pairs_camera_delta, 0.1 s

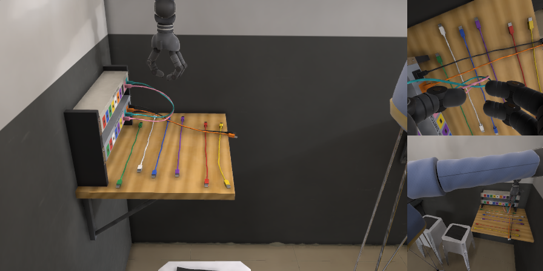R -148 -229 1400, -3 88 48, 92 22 -34, 23, tips 0 -24 159, 15 22 160, -15 22 160. Base. Camera 1557, 1 -88 -47

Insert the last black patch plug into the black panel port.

position x=+53 y=+7 z=+5 rotation rx=+3.1 ry=-19.2 rz=-10.6 grip=+1 thumb thumb_x=+0 thumb_y=-1 thumb_z=+0 index index_x=+0 index_y=+0 index_z=+0 middle middle_x=+0 middle_y=+1 middle_z=+0 | base forward=+0 left=+0 turn_left=+0.0
